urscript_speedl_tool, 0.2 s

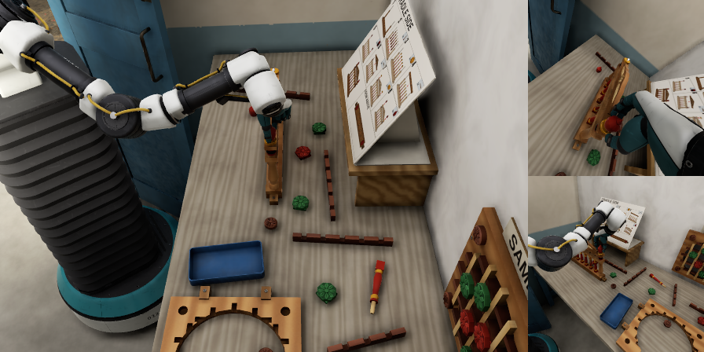R -35 779 882, 0 100 -1, 13 1 99, 33, tips 15 22 124, 23 71 126, 6 70 126, -10 41 58, -22 41 52. Base. Camera 1024, -5 73 68, 100 6 0

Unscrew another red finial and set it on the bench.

speedl(in_tool([-0.002, 0.000, -0.006, 0.01, -0.02, 1.53]), a=5)
rq_move(174)
set_thumb([0.000, 0.000, 0.000])
set_index([0.000, 0.000, 0.000])
set_middle([0.000, 0.000, 0.000])
set_ring([0.000, 0.000, 0.000])
set_little([0.000, 0.000, 0.000])
set_base([0.000, 0.000, 0.00])
